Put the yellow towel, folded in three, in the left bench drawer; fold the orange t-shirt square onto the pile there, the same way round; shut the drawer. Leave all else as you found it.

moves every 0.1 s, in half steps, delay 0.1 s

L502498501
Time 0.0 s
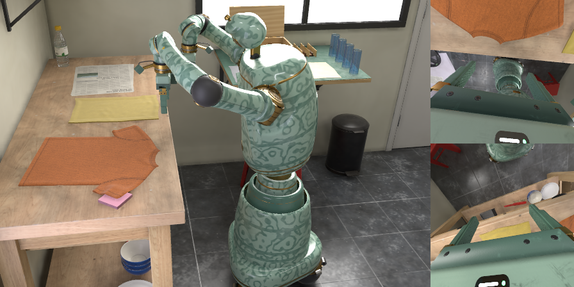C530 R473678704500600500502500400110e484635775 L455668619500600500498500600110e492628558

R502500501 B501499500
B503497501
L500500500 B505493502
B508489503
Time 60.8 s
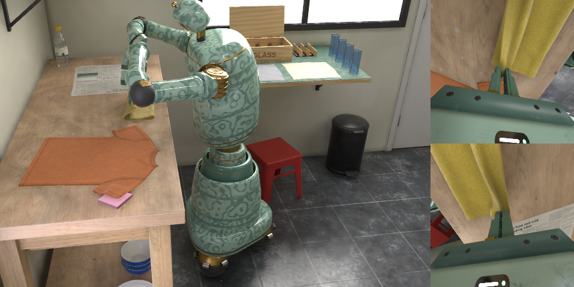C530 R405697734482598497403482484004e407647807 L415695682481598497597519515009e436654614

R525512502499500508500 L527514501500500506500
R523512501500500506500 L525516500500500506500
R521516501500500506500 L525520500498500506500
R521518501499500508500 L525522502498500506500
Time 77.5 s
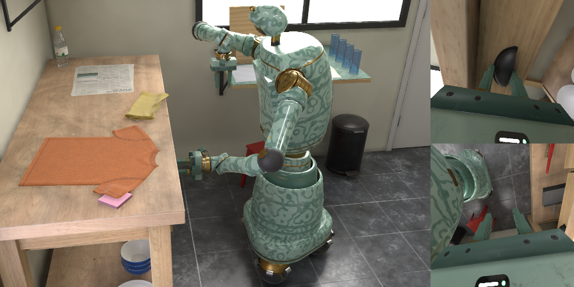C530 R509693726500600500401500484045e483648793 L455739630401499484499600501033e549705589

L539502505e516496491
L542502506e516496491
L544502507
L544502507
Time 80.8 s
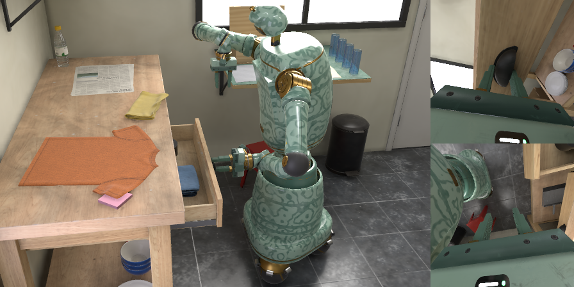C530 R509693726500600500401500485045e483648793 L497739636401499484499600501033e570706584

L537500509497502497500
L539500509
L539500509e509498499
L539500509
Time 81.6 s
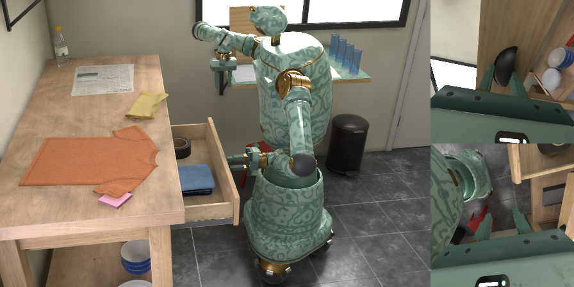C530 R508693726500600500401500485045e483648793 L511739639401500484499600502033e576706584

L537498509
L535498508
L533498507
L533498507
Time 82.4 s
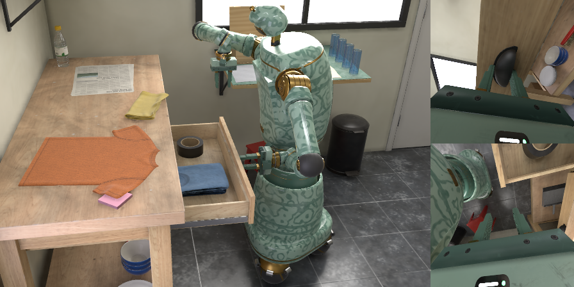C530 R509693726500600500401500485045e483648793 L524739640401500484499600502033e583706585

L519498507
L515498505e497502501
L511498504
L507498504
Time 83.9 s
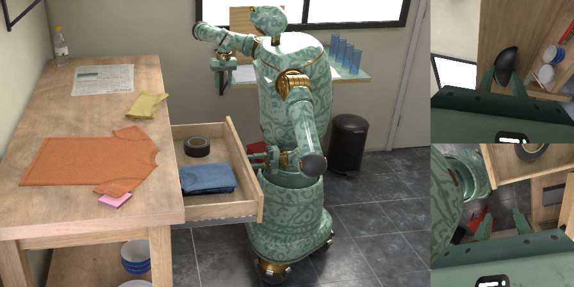C530 R509693726500600500401500485045e483648793 L532739642401500484499600502033e586707586

hold
hold
L506498502
L511498504
L518498504
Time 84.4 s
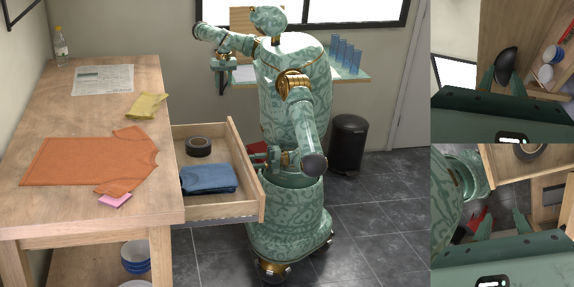C530 R508693726500600500401500485045e483648793 L533739642401500484499600502033e586707586

L521498505
L520498505
L516498503
L509498503
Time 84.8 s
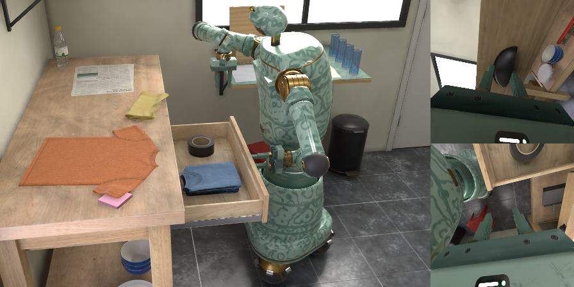C530 R509693726500600500401500484045e483648793 L536739642401500484499600502033e588707586

hold
hold
L506498502
L511498504
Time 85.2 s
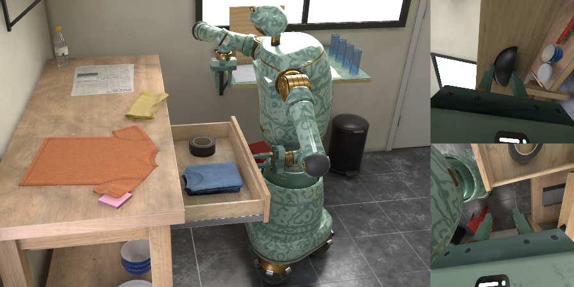C530 R509693726500600500401500485045e483648793 L537739642401500484500600502033e588707586

L518498504
L521498505496502499500
L520498505
L516498503
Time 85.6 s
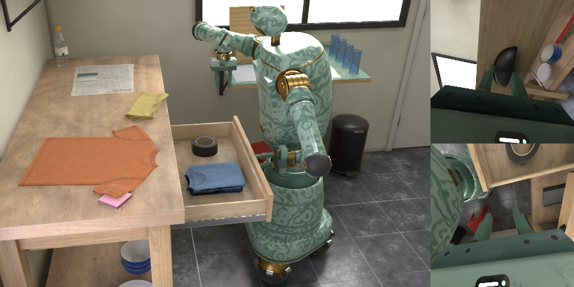C530 R509693726500600500401500485045e483648793 L540739643401500484500600502033e590707587

L509498503
hold
hold
R497500501500498500500
R490500503500496500503 L503498503496500499510
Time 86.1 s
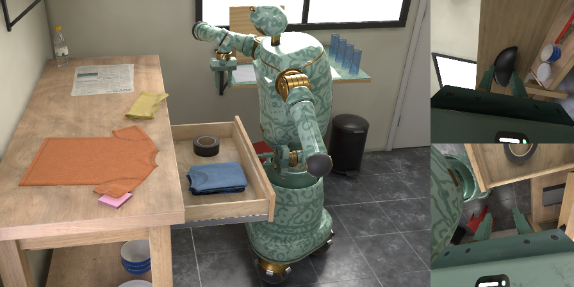C530 R509693726500600500401500485045e483648793 L541739643401500484500600502033e591707587

R480498504500492500500 L503498503496500499503
R469498504500488500500 L502498501498500499512
R459500503500486500500
R453500503500482500500
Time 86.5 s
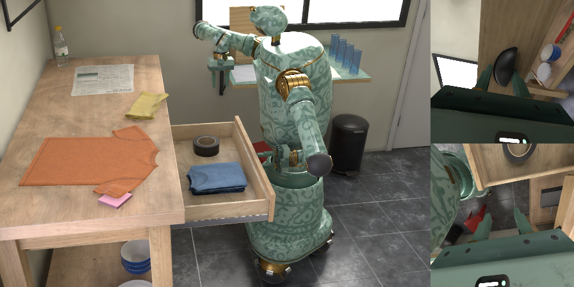C530 R505693726500600500402500479048e484648795 L542739643401500484500600501056e591708587

R446500505499478502500 L504500501
R439500504499478502503 L508500501
R435500505500476500500 L515498499
R432500506500474500500 L520498498
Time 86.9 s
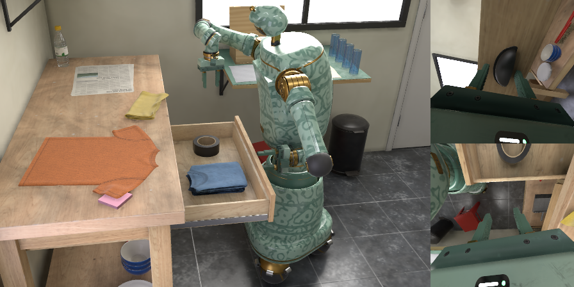C530 R493694727500600500406500465051e486647798 L542739643401500484500600500056e591708587

R430500506499472502500 L523498500
R428500505499472502500 L525498500
R428500505499472502500 L525496500
R430500506499472502503 L523498500
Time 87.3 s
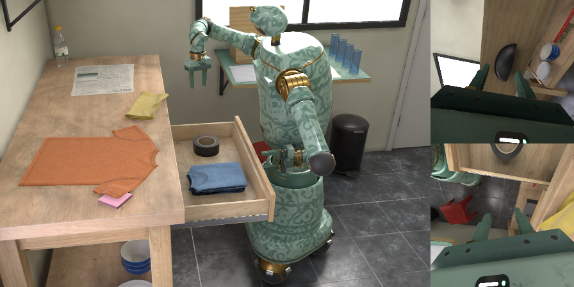C530 R479694728501600500415500447051e487645800 L547739643401500484500600500056e593707587

R433500504499472502500 L517498500
R435502503500474500500 L511498499
R442502501502476501500
R449502501501476503500 L503500499
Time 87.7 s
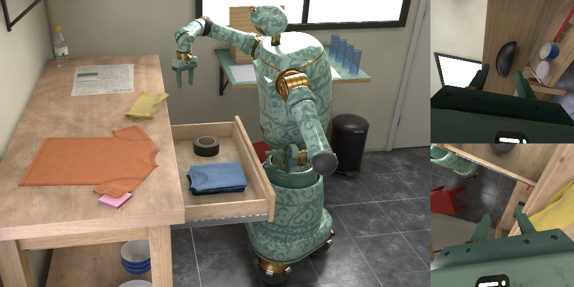C530 R464694729501600500427500432054e486644798 L551738643401500484500600500056e595706588

R453502501499478502500
R453504501499478502500
R453506501499478502500
R453508501499476502500
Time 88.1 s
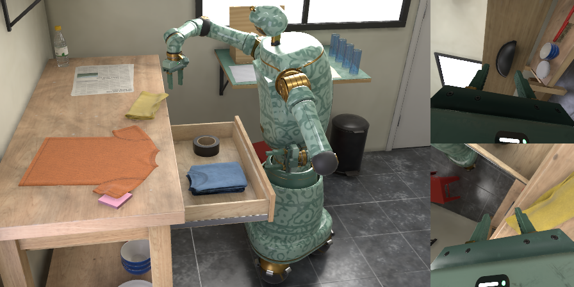C530 R454695730500600500439500421054e485643794 L551738643401500484500600500056e596706588

R453512501500476500500
R453514501500474500500
R454514499499474502500
R456514500499476502500
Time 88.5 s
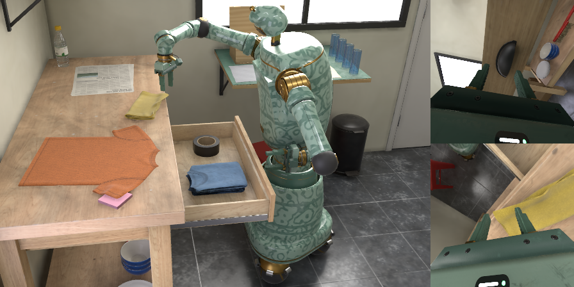C530 R444698730501600500454500411054e483644789 L551738643401500484500600500056e596706588

R458516500499478502500
R460516501500478500500
R464514500500480500500
R466512499499482502500
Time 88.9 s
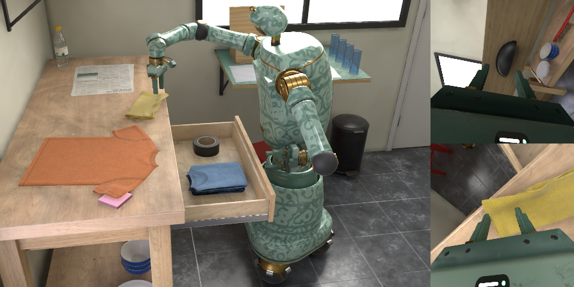C530 R434701730501600500470500404054e482645784 L551738643401500484500600500056e596706588

R472512501499484502500
R478510501499486502500
R485506501499492502500
R490502499500496500500
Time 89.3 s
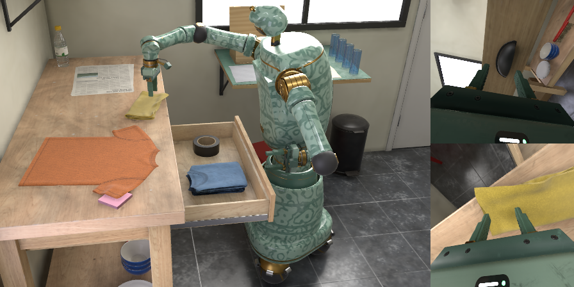C530 R428704730500600500482500402054e481647780 L551738643401500484500600500056e596706588

R496500499500498500500
hold
hold
R500500500
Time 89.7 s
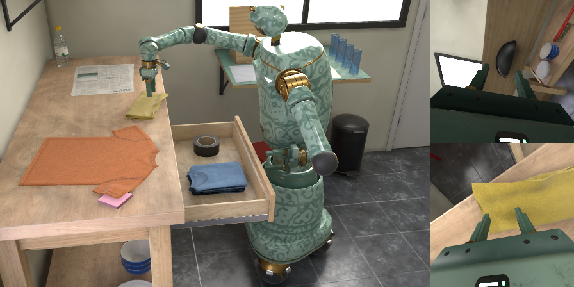C530 R427704730500600500484500401054e480648778 L551738643401500484500600500056e596706588

R500504500
R500510500
R499512502
R499514502
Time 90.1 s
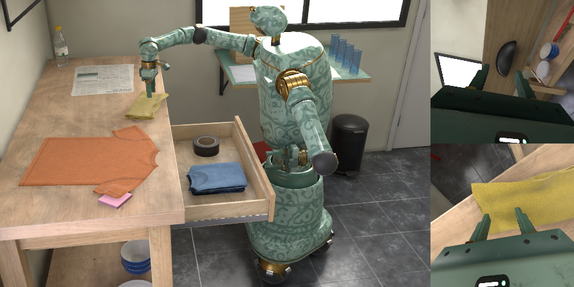C530 R427705730500600500484500401054e480648778 L551738643401500484500600500056e596706588

R499516502
R499516502
R499514502
R499510502
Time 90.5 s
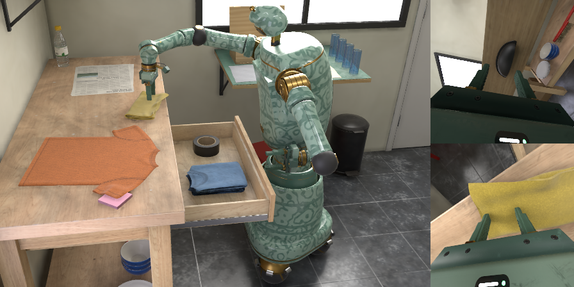C530 R427709730500600500484500401054e480650779 L551738643401500484500600500056e596706588

R499508502
hold
hold
hold
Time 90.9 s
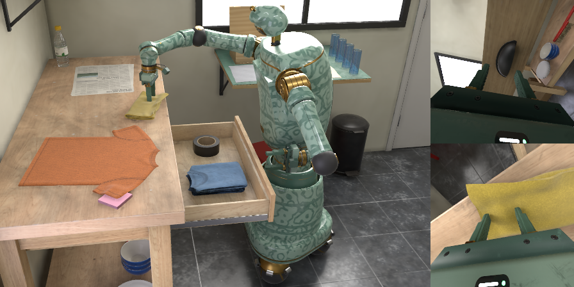C530 R427710730500600500484500401054e480651779 L551738643401500484500600500056e596706588

R500504500500500500495
hold
hold
hold
R500504500500500500495
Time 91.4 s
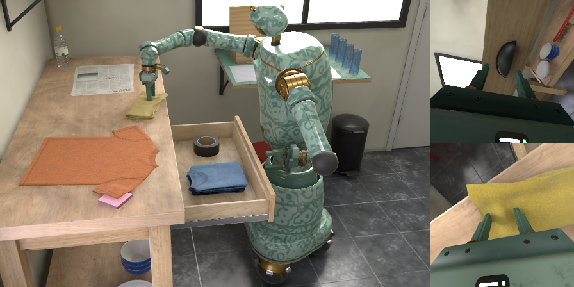C530 R427710730500600500484500401049e480651779 L551738643401500484500600500056e596706588

hold
R500504500500500500497
hold
R500504500500500500497
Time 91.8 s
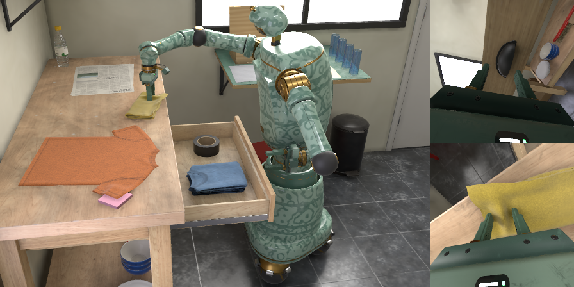C530 R426710730500600500484500401042e480651779 L551738643401500484500600500056e596706588

R501504498
R501504498500500500497
hold
R501504498500500500497
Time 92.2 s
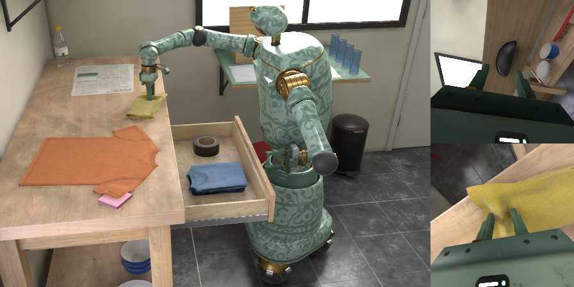C530 R426710730500600500484500401036e480651778 L551738643401500484500600500056e596706588

R499504497
R499504497500500500494
hold
R501504496500498500495
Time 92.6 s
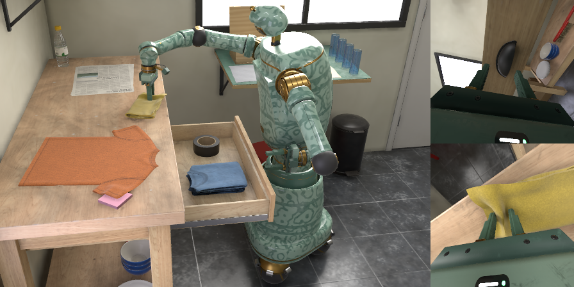C530 R426710729500600500484500401028e480651778 L551738643401500484500600500056e596706588

R499504496
R499504496500500500494
hold
R501506496500500500493
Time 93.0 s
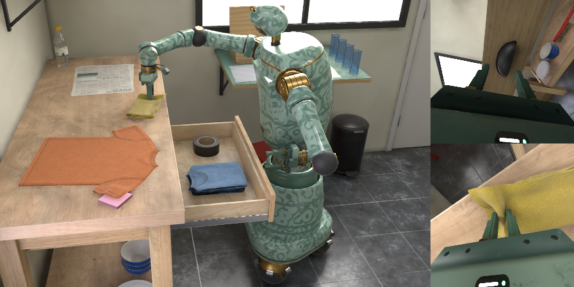C530 R426710729500600500484500401019e480651777 L551738643401500484500600500056e596706588

hold
R499504496500500500494
R500504494
R499506496500500500494
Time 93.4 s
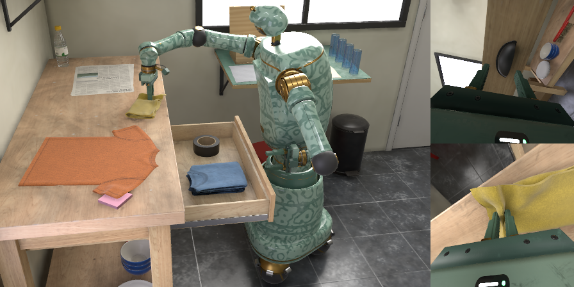C530 R426710728500600500484500401013e480651777 L551738643401500484500600500056e596706588

R501506496500500500494
R501506498500500500494
hold
R501504498
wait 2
R501502496
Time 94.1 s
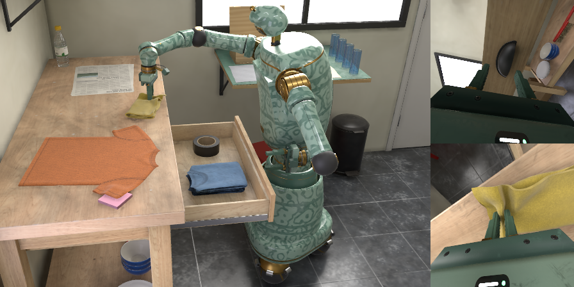C530 R426710728499600500484500401012e479651776 L551738643401500484500600500056e596706588

R502498494
R503490491
R504480489498502499500
R505472487
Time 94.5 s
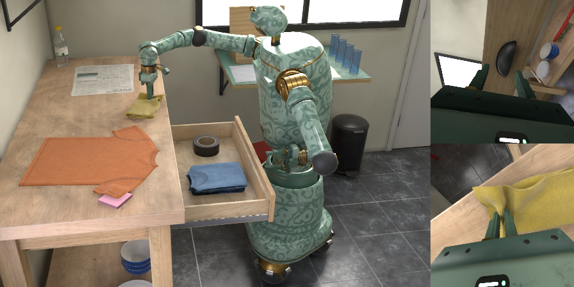C530 R426708727500600500484500401012e480650776 L551738643401500484500600500056e596706588

R505468485500502500500
R506464483500504500500
R507460481
R507458481500504500500
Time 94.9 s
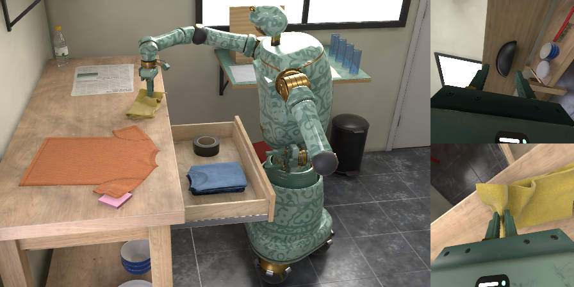C530 R427701723500600500481500402012e480647773 L551738643401500484500600500056e596706587

R506460483
R506464483500504500500
R505466485
R505470487500504500500
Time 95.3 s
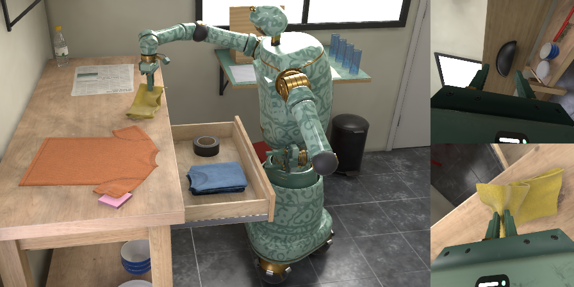C530 R428694720500600500479500402012e481642770 L551738643401500484500600500056e596706587

R504474489
R503482491
R502488494500502500500
R501492498
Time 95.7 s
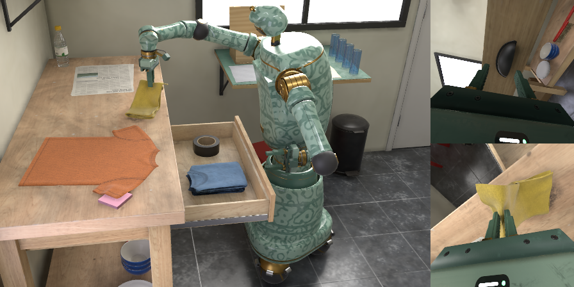C530 R429689717500600500478500402012e482640767 L551738643401500484500600500056e596706588

R500496500
hold
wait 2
R501494496
R503490492499502502500
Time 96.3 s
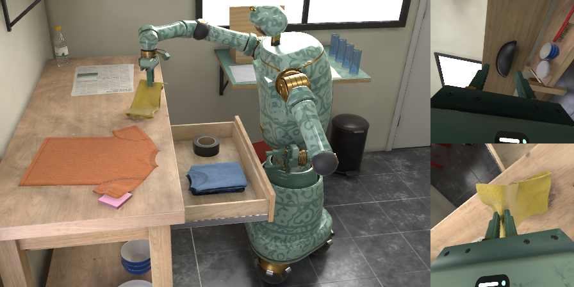C530 R429688717500600500478500402012e482639766 L551738643401500484500600500056e596706588

R503482486499504504500
R502474482498504506500
R500466475498504506500
R502462471500506506500
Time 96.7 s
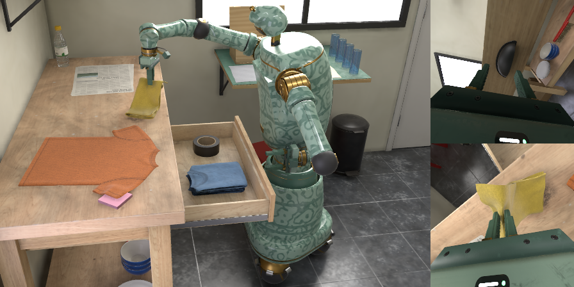C530 R429685715498600499476499403011e482637765 L551738643401500484500600500056e596706588

R503458467499506508500
R503458467497506508500
R502458469497508508500
R502458469497508508500
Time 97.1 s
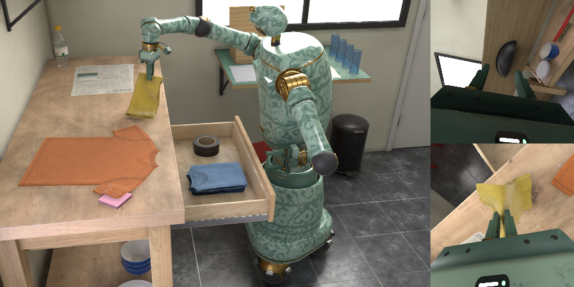C530 R429677708493600499473497404011e484634759 L551738643401500484500600500056e596706588

R503460472497508508500
R503462478497510508500
R505470485498510506500
R506476489499510504500
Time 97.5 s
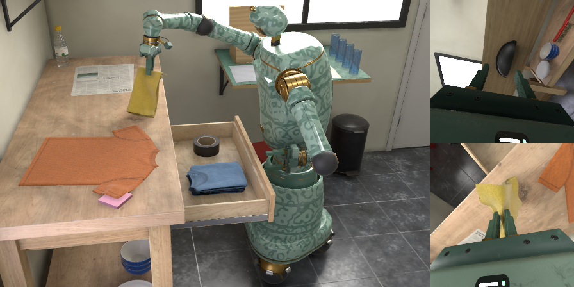C530 R430669702488599498468494405011e487630753 L551738643401500484500600500056e596706588

R508482496497512501500
R508486501498514499500
R513488505496516499500
R520488503496520501500
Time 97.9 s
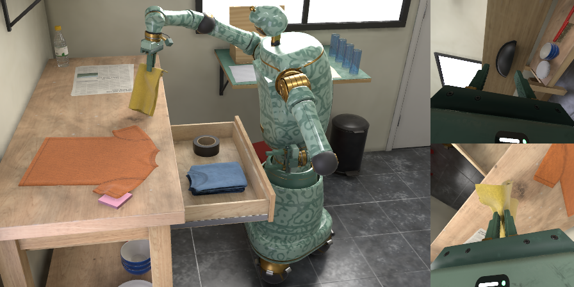C530 R431665701486599498461492408011e488628752 L551738643401500484500600500056e596706588

R524488504496524501500
R528488505496528501500
R532490507496530499500e498494529
R533490509496532499500e497498533 Le492502499
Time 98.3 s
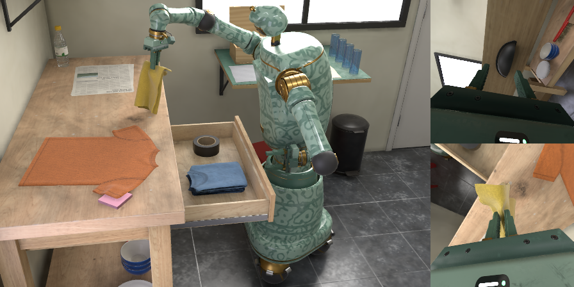C530 R436663702485599497447489416011e488626758 L551738643401500484500600500056e596706588

R535490508494534498500
R537492509494534500500
R539492509496534501500
R539492509496534501500
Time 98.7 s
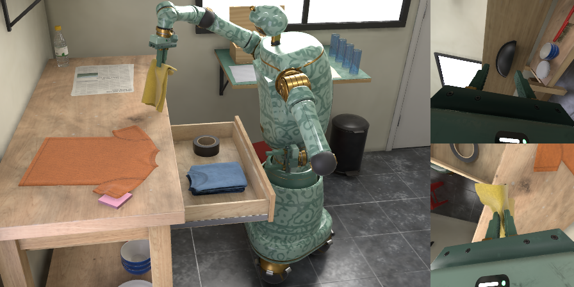C530 R443661703485599496429486431011e488625765 L551738643401500484500600500056e594707587

R538492507494534498500
R535492508494534498500
R535492508496532499500
R533494507496530501500
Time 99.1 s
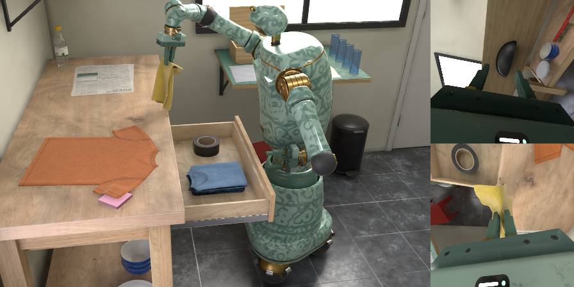C530 R450660705484599496415484450011e488624770 L551738643401500484500600500056e594707587

R530494506496526501500
R527496507496524499500
R523496506498520499500
R520496505498516499500
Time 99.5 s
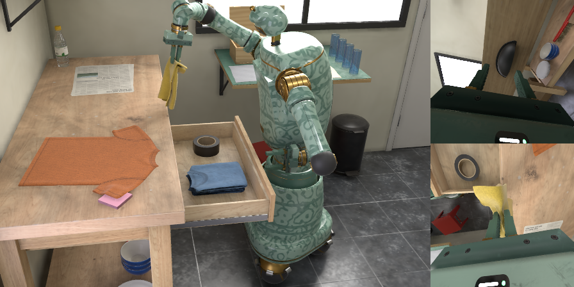C530 R457659706483598497407483467011e489623774 L551738643401500484500600500056e594707588

R514496503498512499500
R510498501498508499500
R504500501500506500500
R502500501
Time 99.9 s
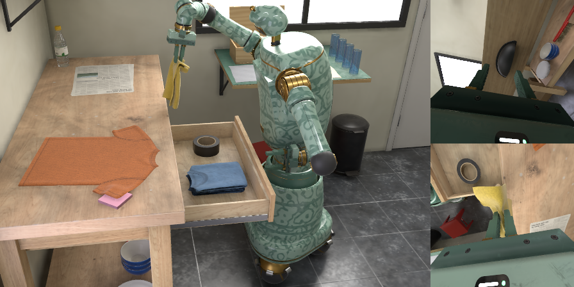C530 R460658707483598497405482475011e489623775 L551738643401500484500600500056e595707588

hold
hold
hold
hold
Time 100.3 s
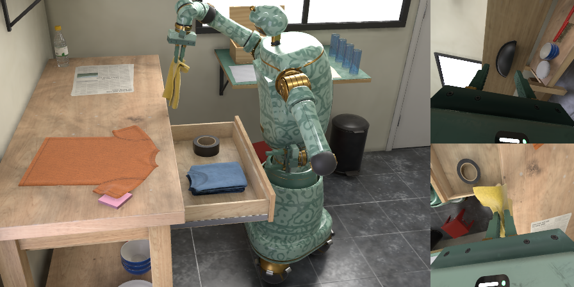C530 R460658707483598497404483476011e489623775 L551738643401500484500600500056e595707588

B500502506
B501505516
B503510529
B504514541
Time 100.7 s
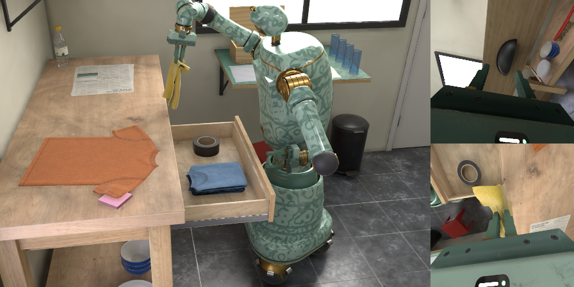C530 R460658704483598497405483474011e488623772 L552738641402500482500600500056e597707587

B504517552
B504520561
B505524570
R501498498500498500500 B506526575
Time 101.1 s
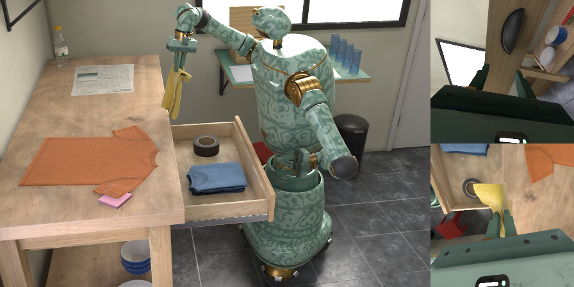C530 R462658678484598494409483462011e480623749 L562738629405500468500600500056e615707581

R501498498 B506527580
B506527581
B505527580
B505526576
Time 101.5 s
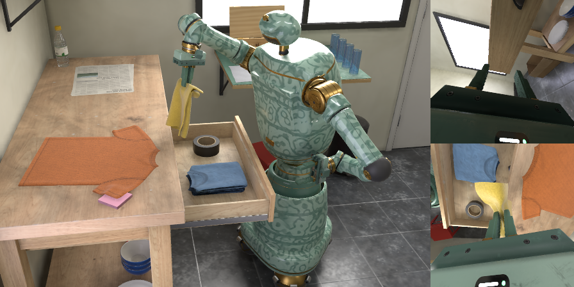C530 R473658638485599491420483442010e475623712 L582738613415500448500600500056e643707578

B505524572
B505522565
R501500504500498500500 B504519555
B504515544
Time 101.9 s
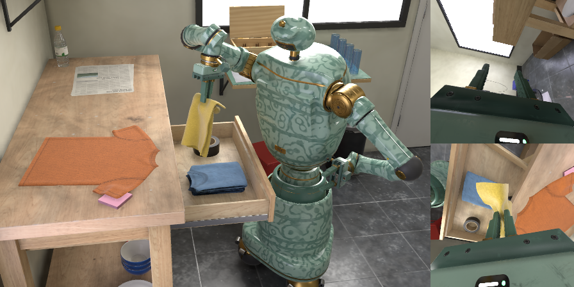C530 R491658604487599488434483427010e478623677 L603738602427500431500600500056e670707581

B503511533
B502507520
R499498502500498500500
hold
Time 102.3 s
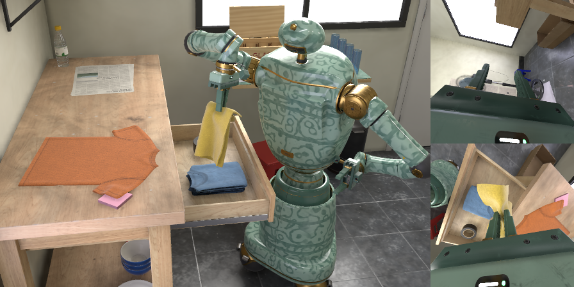C530 R503659589489599487442483421010e481623661 L614738599435500424500600500056e683707585

hold
hold
hold
hold
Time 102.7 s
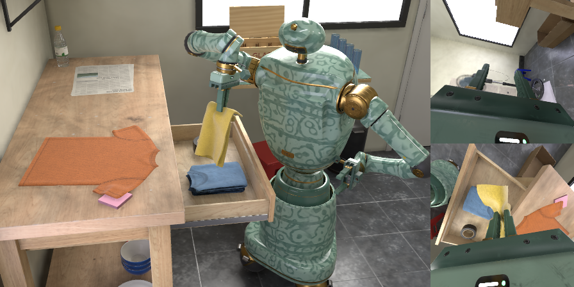C530 R503658589489599487442483420010e482623660 L614738599435500424500600500056e683707585

hold
hold
hold
hold
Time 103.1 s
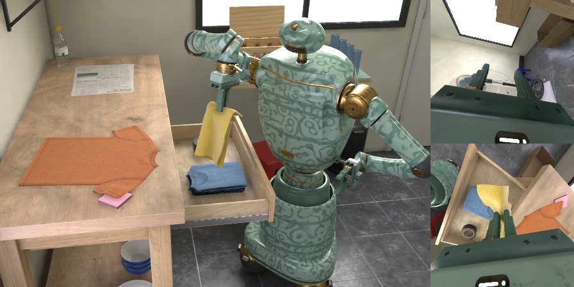C530 R503658589489599487442483420010e482623660 L614738599435500424500600500056e683707585

hold
hold
hold
hold
